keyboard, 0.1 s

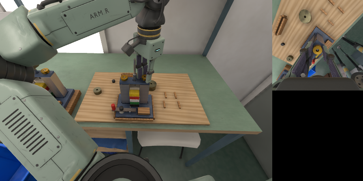R 35 273 333, 0 100 1, 58 1 -82, 27. Base. Head -17 47. Camera 454, 0 73 68, 100 0 0

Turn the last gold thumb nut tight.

> e10 x3
